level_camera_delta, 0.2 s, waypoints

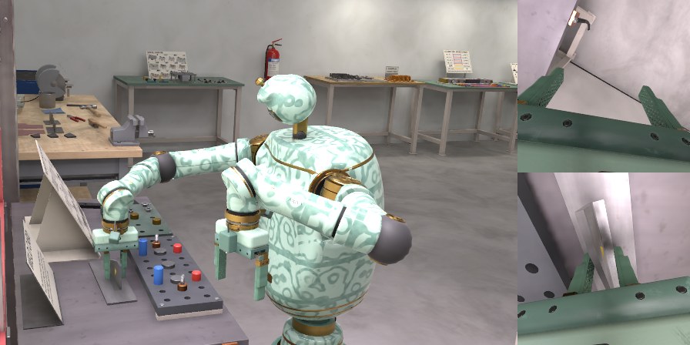R -339 704 1602, -1 100 1, -92 0 -40, 30. L -6 533 1198, 1 100 0, 66 0 -75, 110. Base. Camera 728, 1 25 97, 100 -6 0

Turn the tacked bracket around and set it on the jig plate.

R500500500500500500470 L500500500
